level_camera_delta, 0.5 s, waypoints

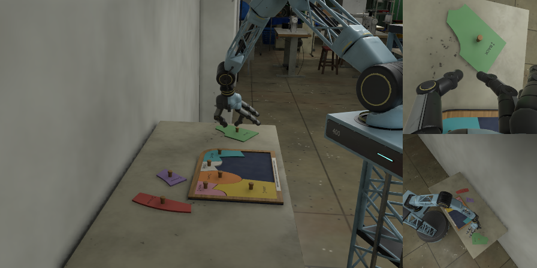R 142 589 1815, 13 91 40, 99 -11 -6, 29, tips 0 -27 176, 30 125 157, 0 25 178, -30 124 157. Camera 681, 0 34 94, 100 -1 0

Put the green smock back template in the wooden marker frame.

R536516605500500501499t500500500i500500500m500501500r500500500
